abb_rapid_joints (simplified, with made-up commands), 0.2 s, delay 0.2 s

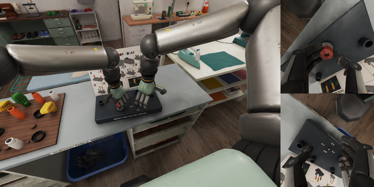R joints 124 34 -126 115 -65 19 37, 487 -189 1009, 0 0 -100, -63 78 0, 76, tips 0 -48 145, 23 46 146, 0 46 146, -23 46 147. L joints 108 -1 -116 80 -67 21 33, 549 -43 965, 1 -1 -100, 74 67 0, 32, tips 0 24 145, 23 -21 146, 0 -26 147, -23 -21 146. Torso joints 750. Base. Camera 131 -28 1477, 64 -23 -73, -33 -94 0
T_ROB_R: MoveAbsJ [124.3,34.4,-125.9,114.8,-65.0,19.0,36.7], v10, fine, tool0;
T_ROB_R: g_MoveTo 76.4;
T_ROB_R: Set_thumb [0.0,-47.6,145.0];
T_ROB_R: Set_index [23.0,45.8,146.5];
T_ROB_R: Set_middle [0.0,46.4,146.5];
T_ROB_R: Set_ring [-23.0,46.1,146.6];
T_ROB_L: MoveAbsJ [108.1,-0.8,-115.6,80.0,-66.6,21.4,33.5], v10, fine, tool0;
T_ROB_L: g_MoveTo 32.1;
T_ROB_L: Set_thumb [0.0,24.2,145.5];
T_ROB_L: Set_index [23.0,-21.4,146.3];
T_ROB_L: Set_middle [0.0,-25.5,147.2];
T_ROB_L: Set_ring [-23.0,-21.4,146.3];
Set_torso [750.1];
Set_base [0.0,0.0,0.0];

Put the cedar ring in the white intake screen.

T_ROB_R: g_MoveTo 76.9;
T_ROB_R: Set_thumb [0.0,-48.3,144.9];
T_ROB_R: Set_index [23.0,45.7,146.4];
T_ROB_R: Set_middle [0.0,46.8,146.5];
T_ROB_R: Set_ring [-23.0,45.7,146.4];
T_ROB_L: MoveAbsJ [106.0,-1.1,-116.5,79.4,-65.4,19.7,33.4], v50, fine, tool0;
T_ROB_L: g_MoveTo 17.0;
T_ROB_L: Set_thumb [0.0,21.6,144.9];
T_ROB_L: Set_index [23.0,-20.7,146.5];
T_ROB_L: Set_middle [0.0,-20.8,146.1];
T_ROB_L: Set_ring [-23.0,-20.7,146.5];
